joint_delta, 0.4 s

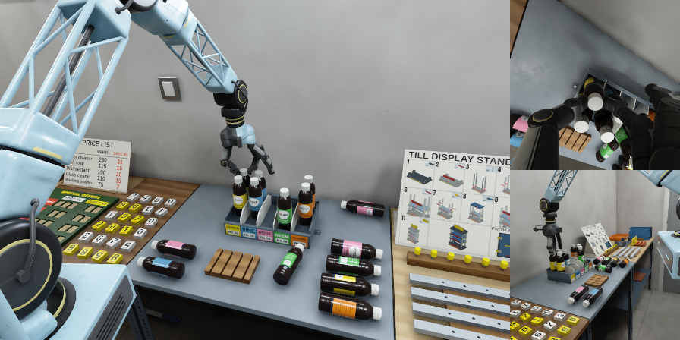R joints 15 43 -4 92 3 39 56, 772 -238 186, 7 -5 -100, 23 -97 7, 21, tips 0 -23 176, 30 95 176, 0 21 178, -30 94 176. Torso joints 606. Base. Camera -228 -406 717, 88 11 -47, 9 -99 -6

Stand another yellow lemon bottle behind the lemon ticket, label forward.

R499498499500500502500503t500499500i500501500m500503500r500500500
